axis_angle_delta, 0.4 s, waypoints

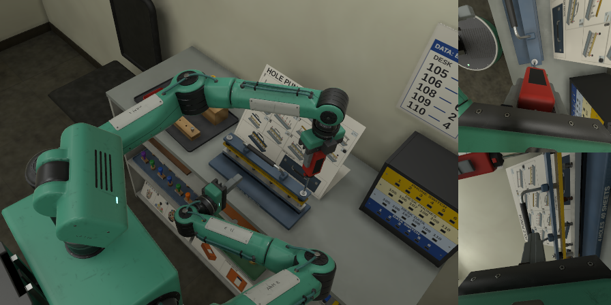R 520 92 161, 99 12 0, 0 0 -100, 0. L 672 -56 287, 0 0 -100, 97 -24 0, 42. Base. Camera 29 -411 1151, 42 47 -78, 77 -63 3

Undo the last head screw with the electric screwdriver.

right position: 0.0 0.0 0.0; rotation: -0.99 -0.10 -0.03 0.1; gripper: 0.1
left position: 0.1 0.1 -1.0; gripper: 3.2
base: 0.0 0.0 0.0
